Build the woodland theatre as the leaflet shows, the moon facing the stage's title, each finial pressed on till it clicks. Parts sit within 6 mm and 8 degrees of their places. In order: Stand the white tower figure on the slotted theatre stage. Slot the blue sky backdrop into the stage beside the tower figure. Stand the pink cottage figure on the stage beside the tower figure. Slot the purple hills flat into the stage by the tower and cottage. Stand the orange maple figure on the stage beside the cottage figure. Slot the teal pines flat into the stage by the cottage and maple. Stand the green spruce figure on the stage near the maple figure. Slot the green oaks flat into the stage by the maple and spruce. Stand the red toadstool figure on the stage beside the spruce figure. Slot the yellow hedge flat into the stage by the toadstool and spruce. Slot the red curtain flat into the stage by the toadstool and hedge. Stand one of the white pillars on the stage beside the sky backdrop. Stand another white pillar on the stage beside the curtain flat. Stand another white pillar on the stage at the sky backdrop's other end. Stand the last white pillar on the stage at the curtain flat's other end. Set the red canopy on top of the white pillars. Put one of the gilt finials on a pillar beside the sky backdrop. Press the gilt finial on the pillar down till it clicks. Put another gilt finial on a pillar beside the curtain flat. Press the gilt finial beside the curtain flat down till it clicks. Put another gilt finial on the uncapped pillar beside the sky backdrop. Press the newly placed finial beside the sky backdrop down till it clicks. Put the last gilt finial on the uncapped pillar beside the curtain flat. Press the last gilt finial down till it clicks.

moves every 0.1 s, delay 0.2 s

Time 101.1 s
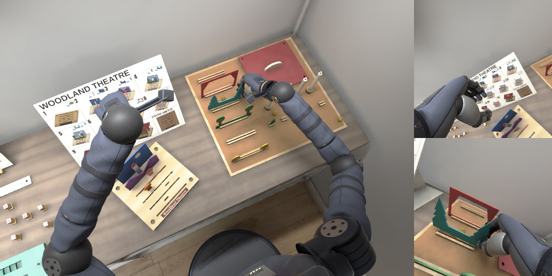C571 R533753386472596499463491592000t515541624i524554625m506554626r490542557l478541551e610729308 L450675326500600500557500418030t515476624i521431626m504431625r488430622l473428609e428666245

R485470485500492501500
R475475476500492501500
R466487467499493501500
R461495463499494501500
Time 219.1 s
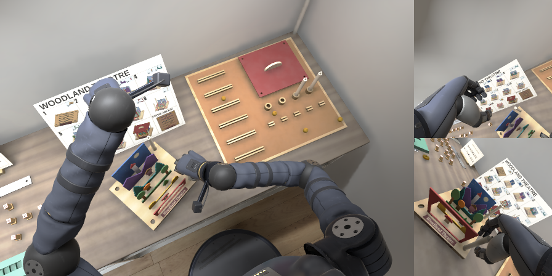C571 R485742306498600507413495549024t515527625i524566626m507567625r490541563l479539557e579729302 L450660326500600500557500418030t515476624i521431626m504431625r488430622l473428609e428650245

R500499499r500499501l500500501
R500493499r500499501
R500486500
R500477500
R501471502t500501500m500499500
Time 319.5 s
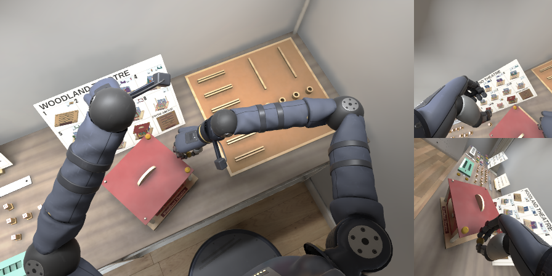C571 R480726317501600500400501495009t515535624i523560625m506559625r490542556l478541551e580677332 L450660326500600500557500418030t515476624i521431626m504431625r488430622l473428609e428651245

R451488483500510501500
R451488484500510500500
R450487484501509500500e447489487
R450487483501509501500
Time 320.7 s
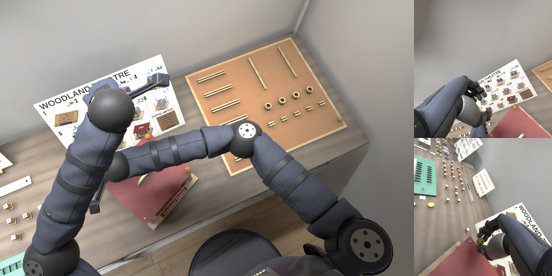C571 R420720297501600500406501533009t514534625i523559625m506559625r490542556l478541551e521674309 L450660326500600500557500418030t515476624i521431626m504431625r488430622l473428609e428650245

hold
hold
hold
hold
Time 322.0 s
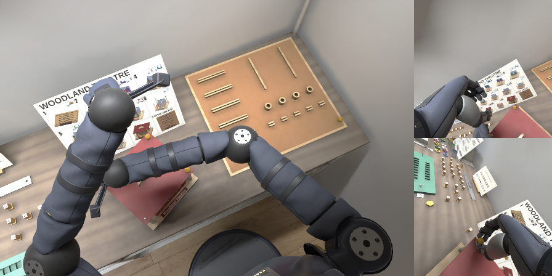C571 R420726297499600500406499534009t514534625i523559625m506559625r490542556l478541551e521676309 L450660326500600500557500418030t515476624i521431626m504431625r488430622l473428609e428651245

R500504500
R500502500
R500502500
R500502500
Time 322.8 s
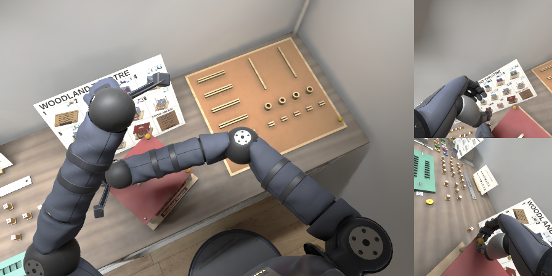C571 R420730297498600500406498534009t514534625i523559625m506559625r490542556l478541551e522679310 L450660326500600500557500418030t515476624i521431626m504431625r488430622l473428609e428651245

hold
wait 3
Rt501506498i500497499m500497499
Rt500499500i500499500m500499500
Rt500498500i500502500m500502500
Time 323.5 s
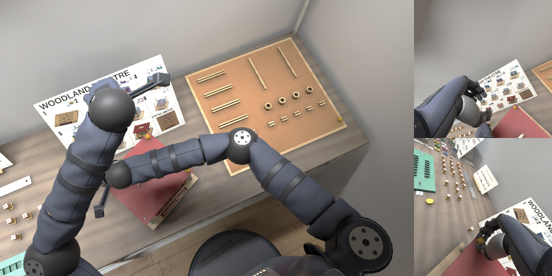C571 R420730297498600500406498534010t514535625i524560625m506559626r490542556l478541551e522679309 L450660326500600500557500418030t515476624i521431626m504431625r488430622l473428609e428651245

Rt500498500i500503500m500503500
Rt500497500i500504500m500505500
Rt500496500i500505500m500505500r500499502l500499501
Rt501497500i500502500m500503499r500497503l501497503
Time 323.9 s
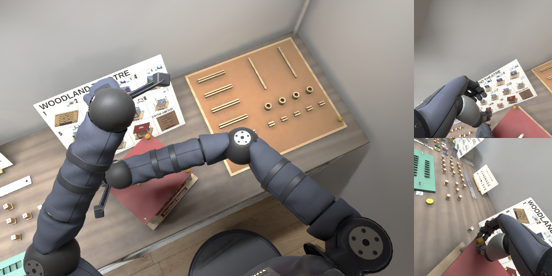C571 R420730297498600500406498534015t514532625i524563625m506562626r490542556l478541551e522679309 L450660326500600500557500418030t515476624i521431626m504431625r488430622l473428609e428651245

Rr500498506l501498505
Rr500499504
Rr500500503
R501497500r500500502l500500502
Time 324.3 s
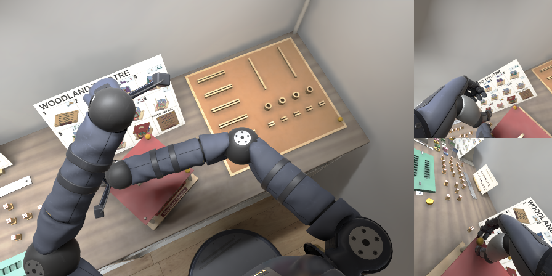C571 R420730297498600500406498534021t515529625i524565625m506565626r490540561l479539555e522679309 L450660326500600500557500418030t515476624i521431626m504431625r488430622l473428609e428651245

R501492500r500500502
R500489501500500499500t500504499i500499499m500498499r500500504l500500503
R500488502500500498500t501508498i499497499m500496499r500500501l500500501
R500491501t500503500i500499500m500499500r500500502l500500502
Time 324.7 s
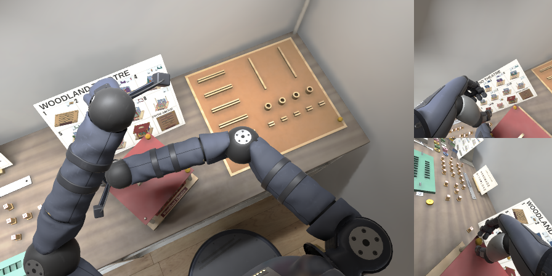C571 R420727297499600500406499534020t515529625i524564625m506565625r490540564l478539558e522678310 L450660326500600500557500418030t515476624i521431626m504431625r488430622l473428609e428651245

Rt500505499i500498500m500498499r500501500l501500500
Rt501508497i500496499m500496498r500500497l501501498
Rt500497500i500499500m501500500r500500501l500500501
Ri500501501
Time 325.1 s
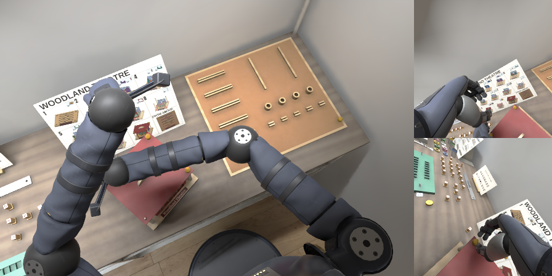C571 R420725297500600500406500534012t515535624i524562625m506562624r490540565l479539559e521676310 L450660326500600500557500418030t515476624i521431626m504431625r488430622l473428609e428651245

Rt499497502i500499501m500498502
Ri500497501
Ri500495500m500496500
Rt500502500i500497500
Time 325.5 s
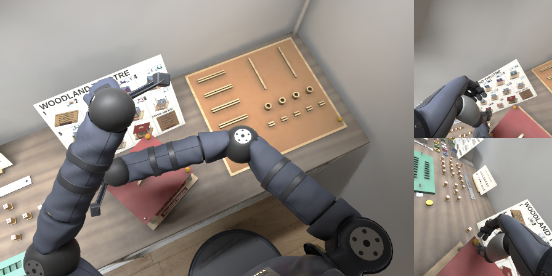C571 R420725297500600500406500534011t515534624i524560625m506560626r490540566l478539560e521676310 L450660326500600500557500418030t515476624i521431626m504431625r488430622l473428609e428651245

Rt501508498i499496498m500495498r500500499l501500499
Rt500502500i500498500m500498500r499500500l501500500
Rt501506498i499496499m500497499r500500499l500500499
Rt501514494i499492497m499494497r500500497l500500498
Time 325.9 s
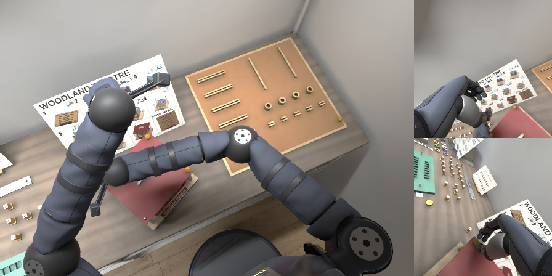C571 R420725297500600500406500534002t515539623i523556625m506556624r490540566l479539559e521676310 L450660326500600500557500418030t515476624i521431626m504431625r488430622l473428609e428651245

Rt500501500i500499500m500499500r500501500l500501500
Rt500506498i500497499m500496499r500500499l500500499
R500502500t500498501i500501500m500501501r500500497l501501497
R499505500t500497501i500501500m500501501r500500501l500500501
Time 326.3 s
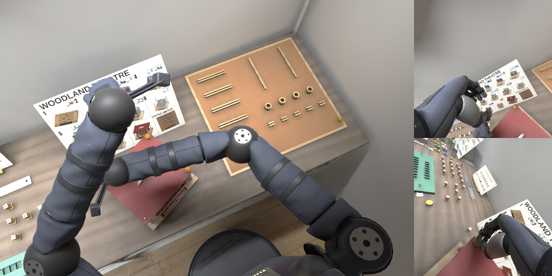C571 R420725297500600500406500534000t515543622i523554625m506553624r490540565l479539558e521676310 L450660326500600500557500418030t515476624i521431626m504431625r488430622l473428609e428651245

R499507500t499494502i500503501m500503501
R500507500m500503501r500500502l500499503
R501505501r500500501
R501503501t500499501r500500501
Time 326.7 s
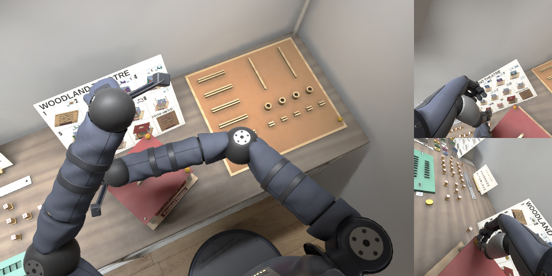C571 R419727297500600500406500533000t515539623i523555625m506554625r490540565l479539559e521677309 L450660326500600500557500418030t515476624i521431626m504431625r488430622l473428609e428651245

hold
R500502500t501507498i500497499m500497499r500500499l500500499
Rr500500498l500501498
Rt501508498i500496499
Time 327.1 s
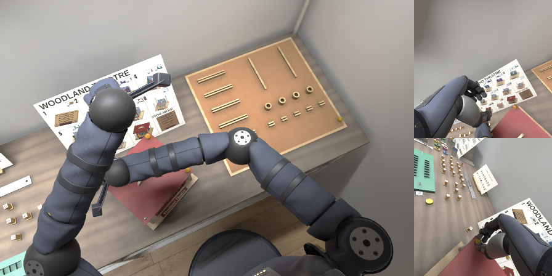C571 R420728298500600500406500533004t514537625i523556625m506556625r490540566l479539560e521678309 L450660326500600500557500418030t515476624i521431626m504431625r488430622l473428609e428651245

R500503500i499496499m500497499r500500498
R500504500t501506498
R501507501l501500499
R501510501
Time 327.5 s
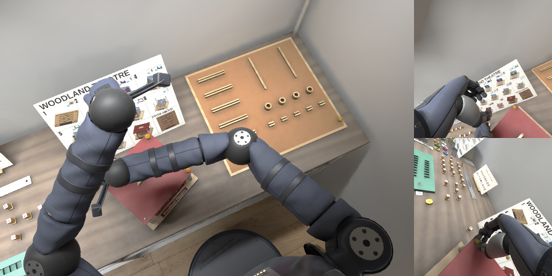C571 R419728297500600500406500533002t515539624i524556625m506555625r490540564l478540558e521678309 L450660326500600500557500418030t515476624i521431626m504431625r488430622l473428609e428651245

R501512501e501502500
R500514501
R500514502
hold
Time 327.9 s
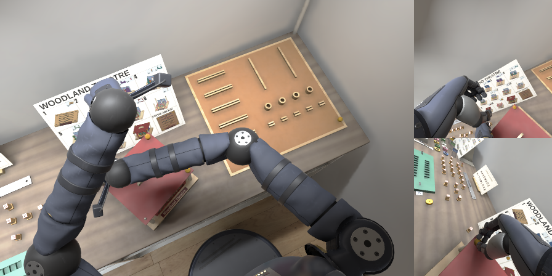C571 R420729297499600500406499533002t515538624i524556625m506555625r490540563l479540557e521678309 L450659326500600500557500418030t515476624i521431626m504431625r488430622l473428609e428651245

hold
hold
R501508501
R501503501
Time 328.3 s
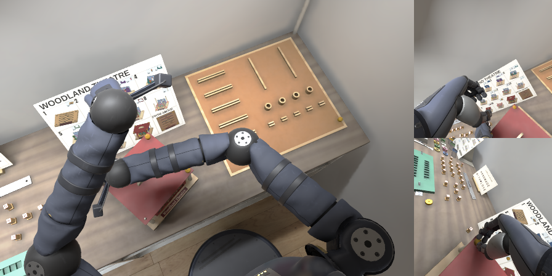C571 R419729297498600500406498533002t514538624i524556625m506555625r490540563l479540557e521678309 L450659326500600500557500418030t515476624i521431626m504431625r488430622l473428609e428651245

R500499501
R500495500t501505499i499497499m500498499
R501495499t500501500i500499500m500499500
Rt500497500i500502500m500502500
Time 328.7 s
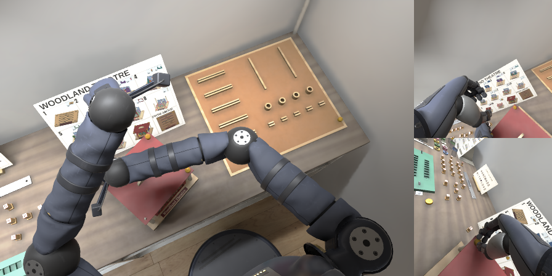C571 R419728298500600500406500534001t515539624i524555625m506555625r490540563l479540557e521677309 L450660326500600500557500418030t515476624i521431626m504431625r488430622l473428609e428651245

Rt499494501i501504501m500504501
Rt500492500i500508500m500508500r500500501l500500501
Rt500494501m500507501r500500502l500500502
hold
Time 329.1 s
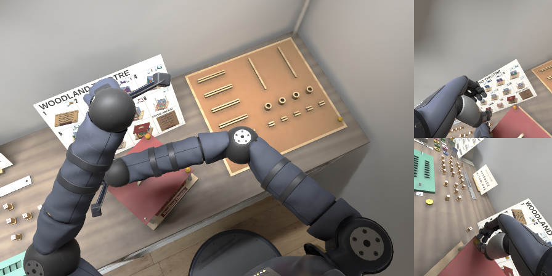C571 R420727297500600500406500534006t514536624i524558625m506557625r490540563l479540557e521677309 L450660326500600500557500418030t515476624i521431626m504431625r488430622l473428609e428650245

R500500500t500498500r500500502
Rl500499501
R500503500t500499500
R500507500
R499509499
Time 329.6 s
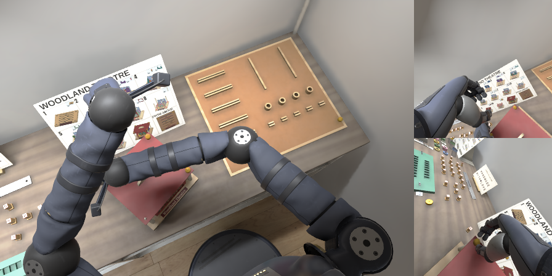C571 R420727298500600500406500534015t515532624i523562625m506562625r490540566l479539559e521677309 L450660326500600500557500418030t515476624i521431626m504431625r488430622l473428609e428650245

R499508499
R499504499
hold
hold
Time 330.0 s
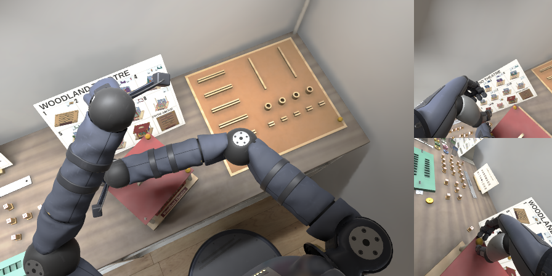C571 R419730297500600500406500534016t515531624i523562625m506562626r490540566l479539560e521679309 L450660326500600500557500418030t515476624i521431626m504431625r488430622l473428609e428650245

hold
Rt500505500i500496500m500495500
hold
Rt500505500i500496500m500494500
Rt501502499i500499500m500498499
Rt501507498i500498499m500497498r500500499l500500499
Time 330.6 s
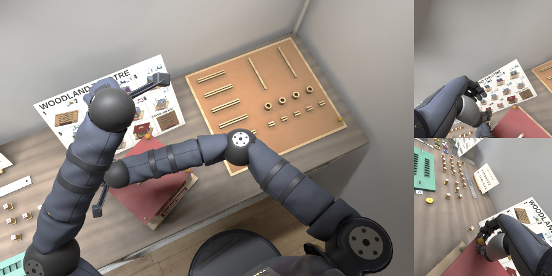C571 R419730297500600500406500534012t515533625i524560625m506559626r490540566l479539560e521679308 L450660326500600500557500418030t515476624i521431626m504431625r488430622l473428609e428650245

R500501500t501512496i499496498m500495497r500500497l501500497
Rt501515495i499495498m500494497
Rt501513496i499494498r500500497
Rm500494497r500500497l501500497
R500498500
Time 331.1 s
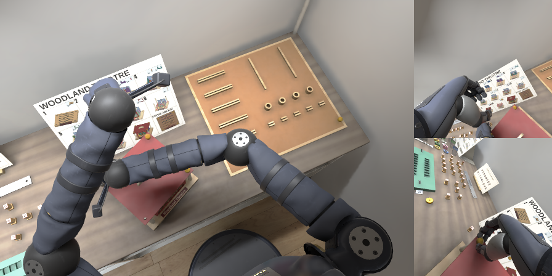C571 R419731297500600500406500534009t515535624i524560625m506559625r491540563l479539557e521679308 L450660326500600500557500418030t515476624i521431626m504431625r488430622l473428609e428651245

R500497500r500500497
R500496500r500500497l500500498
hold
R501498500
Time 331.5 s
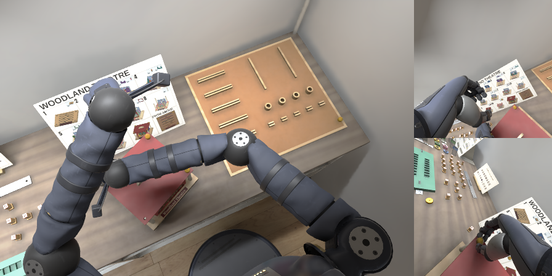C571 R419730297500600500406500534009t515534624i524560625m506558625r491540560l480539554e521678308 L450660326500600500557500418030t515476624i521431626m504431625r488430622l473428609e428651245

Rr499501498l500501499
R500499500
hold
Rr500501499l500501499
hold
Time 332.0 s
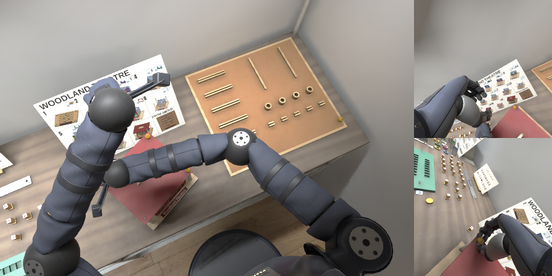C571 R419729297500600500406500534009t515534624i524560625m506558625r490540557l479540552e521678309 L450660326500600500557500418030t515476624i521431626m504431625r488430622l473428609e428651245

hold
R500501499r500502499l500501499
R500502499
R500503500
R500503500t501509497i499495498m500496498
Rt500503499i500498499m500499499
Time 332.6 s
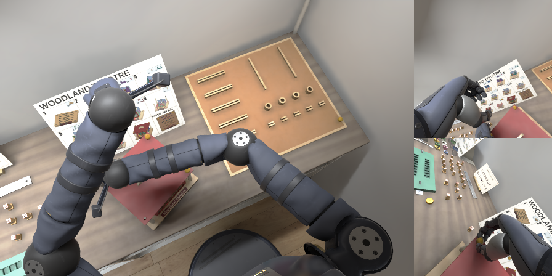C571 R419730297500600500406500534009t515534624i524560625m506558625r490543556l478541551e521679308 L450660326500600500557500418030t515476624i521431626m504431625r488430622l473428609e428651245

R501500500t500499500i500501500m500501500r500499500
Rt500498500i500502500m500502500
Rt500497500i500504500m500503500
Ri500503500
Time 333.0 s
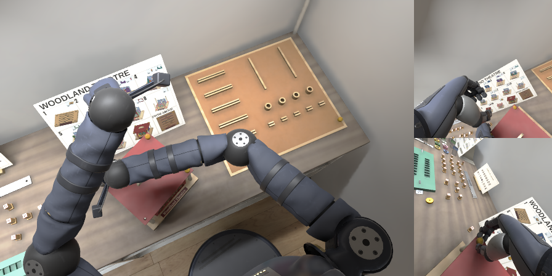C571 R419731297500600500406500534011t515533624i525560625m506559625r490543556l478542551e521679308 L450660326500600500557500418030t515476624i521431626m504431625r488430622l473428609e428651245

Ri500502500
Ri499500500m500502500r500499502l500499502
Rr500499503l500499503
Rt500499500r500499507l501497504
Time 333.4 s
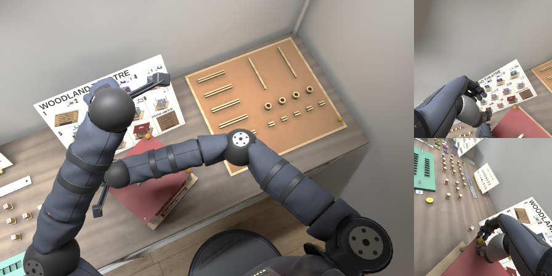C571 R419731297500600500406500534017t515531624i524564625m506562625r490542556l478541551e521679308 L450660326500600500557500418030t515476624i521431626m504431625r488430622l473428609e428651245

Rl501499505
hold
Rr500500502l500500503
Rr500500502
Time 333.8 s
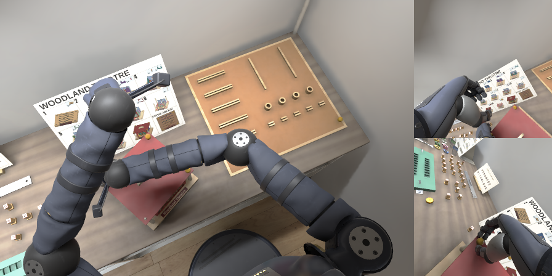C571 R419731297500600500406500534018t515530624i523563625m506564625r490540563l479539557e521679308 L450660326500600500557500418030t515476624i521431626m504431625r488430622l473428609e428651245

Rl500500502e501511498
Rr500500502e501523494
R500500499e500529490
Re500529488
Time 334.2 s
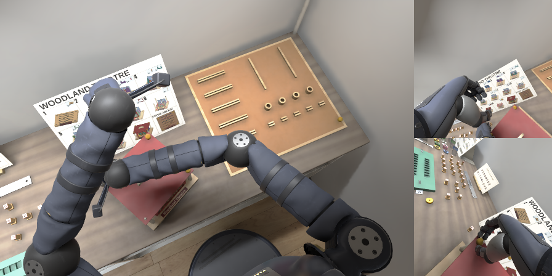C571 R419731297500600500406500534018t515530624i523563625m506564625r490540565l478539559e521684307 L450660326500600500557500418030t515476624i521431626m504431625r488430622l473428609e428650245

Re499528486
Re498527483
Re497525481
Re496523479
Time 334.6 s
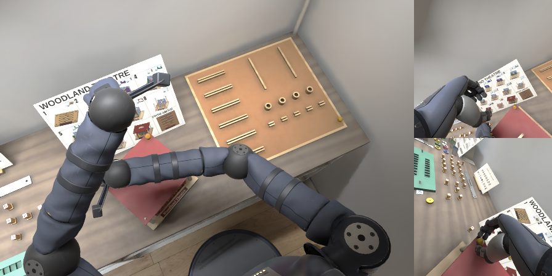C571 R419731297500600500406500534018t515530624i523563625m506564625r491540566l478539559e521693303 L450660326500600500557500418030t515476624i521431626m504431625r488430622l473428609e428651245

Re496521478
R500500500e495519477
R500500500e496512483
hold
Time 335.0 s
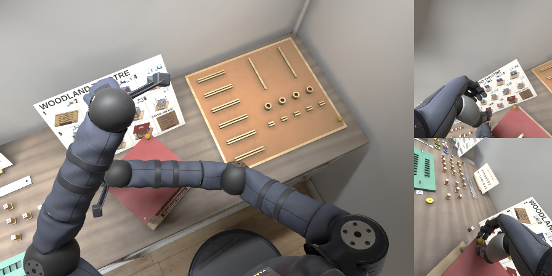C571 R419731297500600500406500534018t515530624i523563625m506564625r491540566l478539559e519706292 L450660326500600500557500418030t515476624i521431626m504431625r488430622l473428609e428651245

hold
hold
R500493500e500494506
R500485500i500501500m500501500e500487512
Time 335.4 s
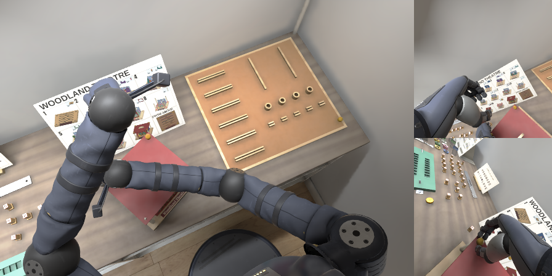C571 R419731297500600500406500534018t515530624i523563625m506564625r491540566l478539559e519707290 L450660326500600500557500418030t515476624i521431626m504431625r488430622l473428609e428650245

R501474500e499479517
R504468501500501500500e501475521
R520477507500504500500e515483530
R539492513500507499500e532492539
